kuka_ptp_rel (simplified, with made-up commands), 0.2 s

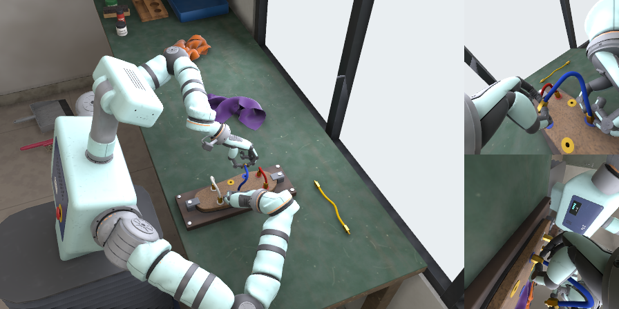R joints 66 69 -40 111 -66 83 19, 459 -99 55, 24 79 -56, -96 29 0, 6, tips 12 26 91, 15 52 91, 5 37 59. L joints 109 49 -72 124 -151 83 -101, 505 -51 98, 3 -39 -92, -97 19 -12, 3, tips 14 -27 90, 15 -48 92, 6 -38 52. Torso joints 98. Base. Camera 149 -820 1084, 25 62 -74, 93 -38 0

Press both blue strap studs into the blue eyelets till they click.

R: PTP_REL {A1 -0.42, A2 1.28, A3 0.89, A4 0.56, A5 0.78, A6 0.61, A7 -0.38}
R: GRIP(10.9)
R: SET_thumb({thumb_x 1.0, thumb_y -0.9, thumb_z -0.4})
R: SET_middle({middle_x 0.0, middle_y -1.2, middle_z 0.8})
L: PTP_REL {A1 -0.01, A2 0.00, A3 -0.02, A4 0.09, A5 -0.07, A6 0.04, A7 0.06}
L: GRIP(0.0)
